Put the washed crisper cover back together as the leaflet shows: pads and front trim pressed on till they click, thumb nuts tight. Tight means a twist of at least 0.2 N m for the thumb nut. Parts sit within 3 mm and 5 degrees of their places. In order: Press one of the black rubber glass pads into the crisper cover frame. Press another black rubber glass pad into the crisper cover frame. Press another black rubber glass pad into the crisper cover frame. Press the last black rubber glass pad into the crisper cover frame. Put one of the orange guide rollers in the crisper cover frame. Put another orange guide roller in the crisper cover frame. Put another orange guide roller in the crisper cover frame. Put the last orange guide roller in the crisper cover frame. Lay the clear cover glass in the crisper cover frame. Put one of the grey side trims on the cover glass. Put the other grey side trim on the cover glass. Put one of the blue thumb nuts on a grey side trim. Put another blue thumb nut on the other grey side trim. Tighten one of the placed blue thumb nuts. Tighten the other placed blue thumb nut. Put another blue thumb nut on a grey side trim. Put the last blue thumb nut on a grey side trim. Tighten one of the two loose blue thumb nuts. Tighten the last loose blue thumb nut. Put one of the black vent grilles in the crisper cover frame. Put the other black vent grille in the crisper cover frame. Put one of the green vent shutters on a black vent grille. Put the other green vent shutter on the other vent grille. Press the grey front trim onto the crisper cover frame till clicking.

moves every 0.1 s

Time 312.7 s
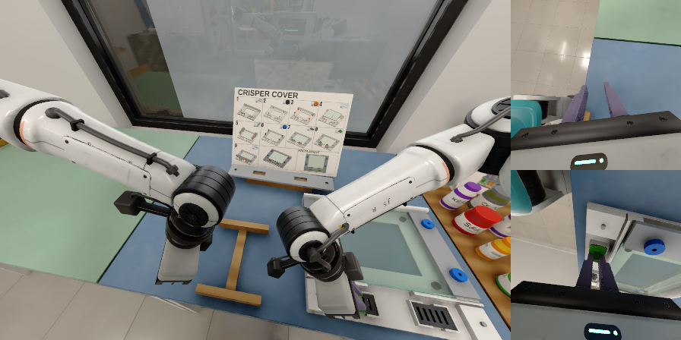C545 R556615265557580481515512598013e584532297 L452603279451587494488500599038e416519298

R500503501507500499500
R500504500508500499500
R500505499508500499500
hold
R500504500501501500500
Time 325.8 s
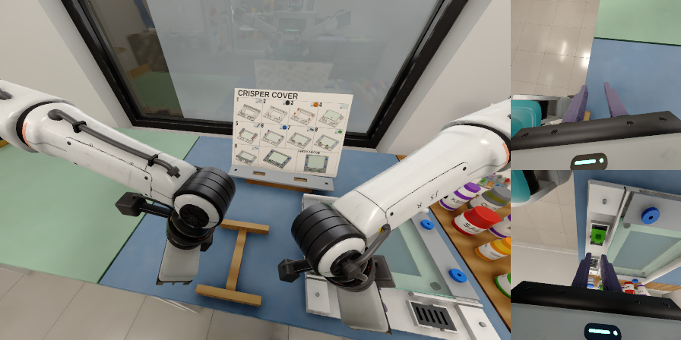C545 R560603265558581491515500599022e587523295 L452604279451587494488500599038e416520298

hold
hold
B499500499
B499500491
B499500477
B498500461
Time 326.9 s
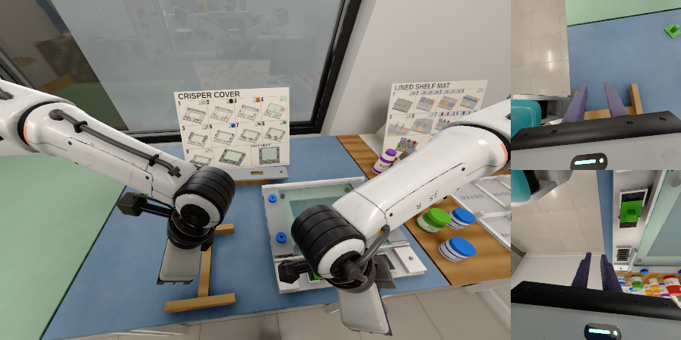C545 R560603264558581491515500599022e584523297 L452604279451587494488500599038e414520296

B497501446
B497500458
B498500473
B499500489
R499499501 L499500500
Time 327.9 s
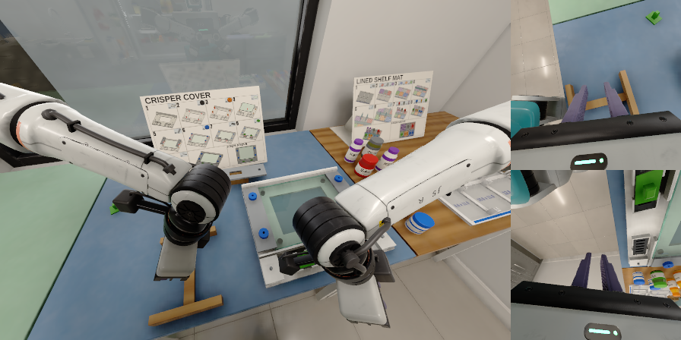C545 R560603267556582489519500598022e588523294 L449604280451587493486500599038e414520297

R501491528502514507500 L472501521500493501500
R501488537503519510500 L465500526500492502500
R502487542505522511500 L460500528500491502500
R503486545506523510500e528494478 L459501529500491502500
R502485546507524510500 L459501530500491502500
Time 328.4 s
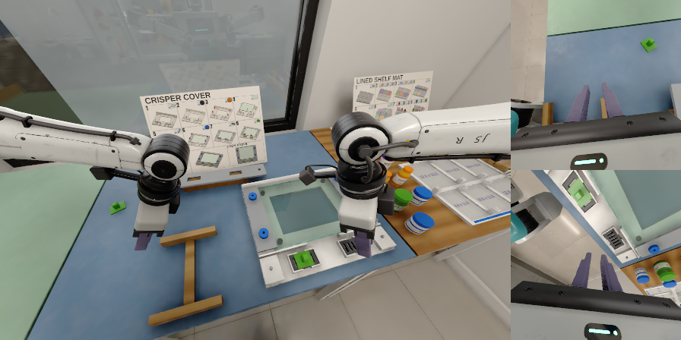C545 R561596288533592477556500583022e608520282 L429604295450585483470501595029e395521288

R502485547509525510500 L459501530500491503500
R502485547510525509500 L460501529500491503500e485502488
R502485548510525508500 L460501529500491502500e489499490
R502485548511525507500 L459501530500492502500
R502486547512524506500 L460501530500492502500
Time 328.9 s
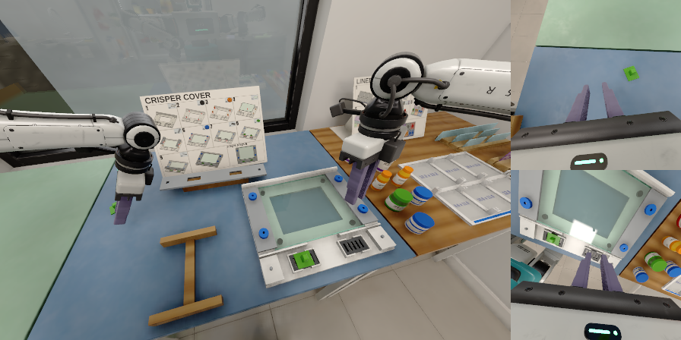C545 R562587315508599486588500547022e614519276 L406605311451583473453501588029e387523281

R502487544512523505500e500494498 L460501530500491502500
R501488539511520503500 L460501530500491502500
R501491529508515502500 L462503528500492502500
R500494518506510501500 L465506526500493502500
R500497509 L476510520500495502500
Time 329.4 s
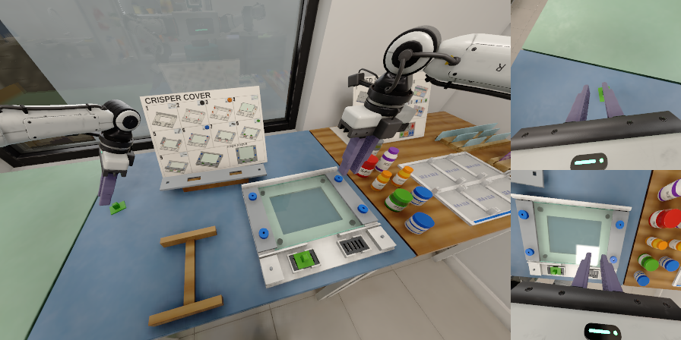C545 R562582331500600499598500520022e614517276 L385607326455581464439501579029e389527283

L487512512
L495508505501500501500
hold
hold
L501500501500500500500
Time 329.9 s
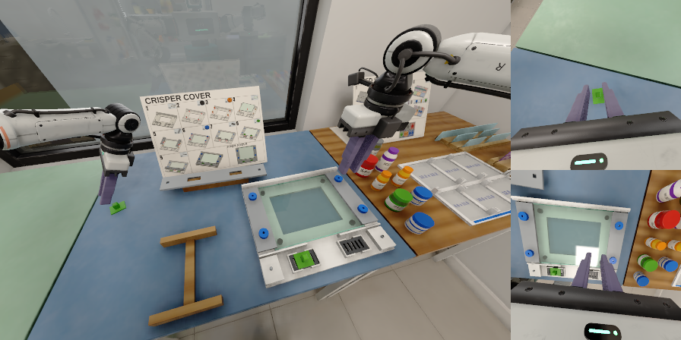C545 R562582331501600500598499520022e613517276 L383610327454581464438500579029e390529285

hold
hold
L500509501
L499519501500501501500
L499522501e505507504
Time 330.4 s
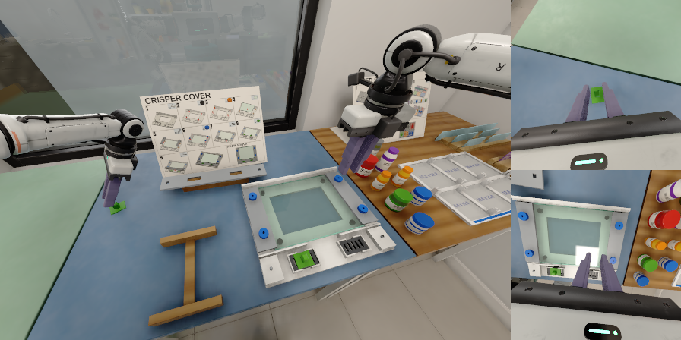C545 R562582331501600500598499520022e613517276 L383615328453581464439500579029e391531286

L500519501
L500515501
L500512500
L500507500
hold
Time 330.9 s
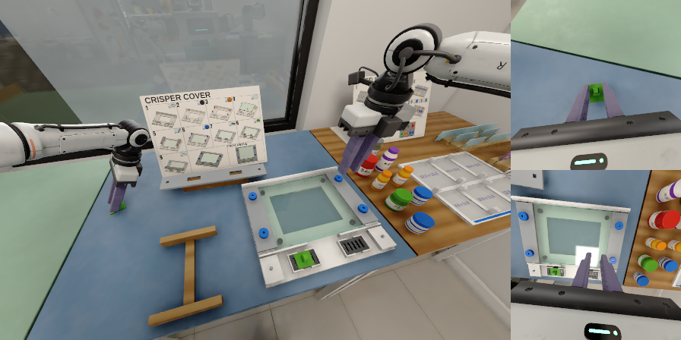C545 R562582331501600500598499520022e613517276 L383621328453581464439500579029e393534288

hold
L500499500501500500471
hold
L500500500
hold
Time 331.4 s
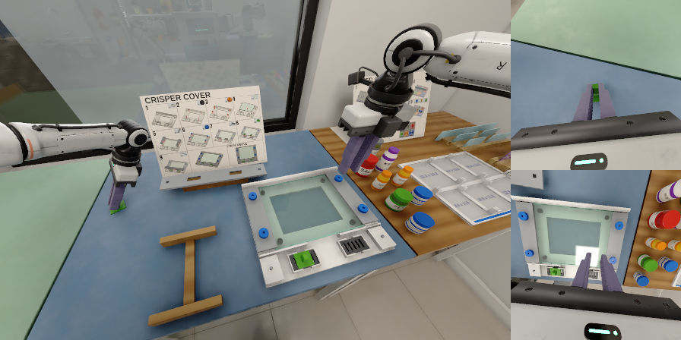C545 R562582331501600500598499520022e613517276 L383621328453581464439499579013e393534288

hold
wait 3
L500488500
L501474500
L505461499500503500500
L512456497499507500500e495475492
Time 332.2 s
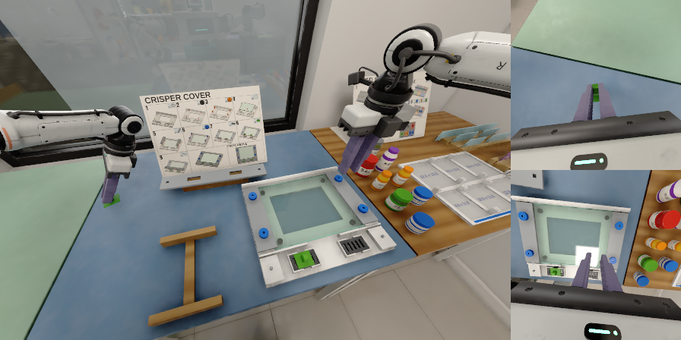C545 R562582331501600500598499520022e613517276 L385608328452581467442499581013e391529285

L527466495499515500500e499476495
L542482493499522500500
L549494492499526500500
L551499491499527500500
L552500491499528500500
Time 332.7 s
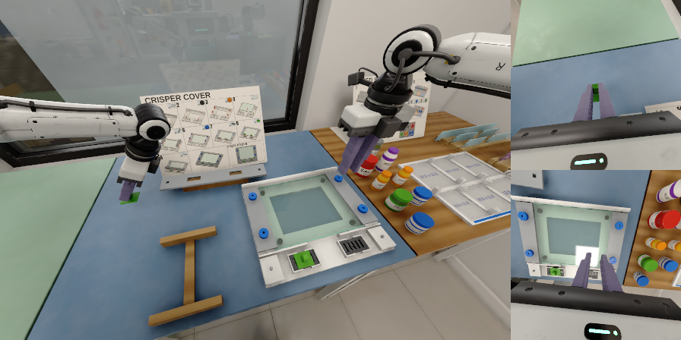C545 R562582331501600500598499520022e613517276 L409601324441580491484499599013e392521285

L553500491499528500500e519491512
L554501491499528499500e523490513
L554501491500529499500
L554501491500529499500
L553501491499529500500
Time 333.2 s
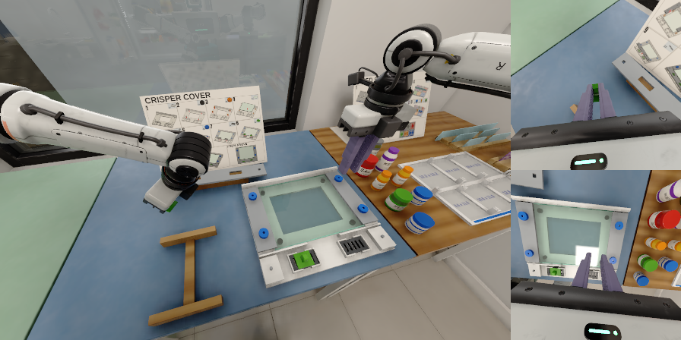C545 R562582331501600500598499520022e613517276 L438601319445580523538500592013e405517293

L553501491499529500500
L554500492499529499500e533495511
L554500492500529499500e534494509
L554500491500529499500
L554501491499529500500
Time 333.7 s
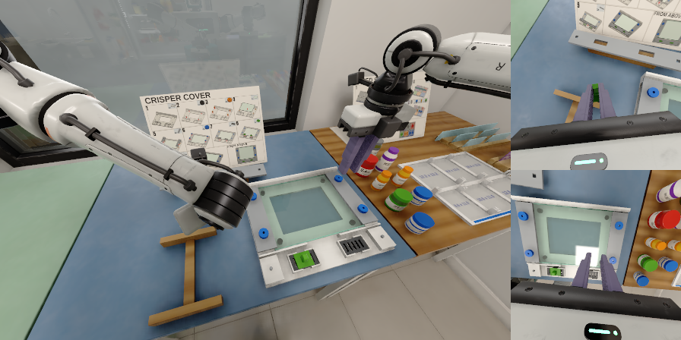C545 R562582331501600500598499520022e613517276 L465601314463580547578500562013e424515299

R500500500 L554501491499529500500
L554500491500530499500
L554500491500530499500
L553500492500529499500
L554500492500529499500
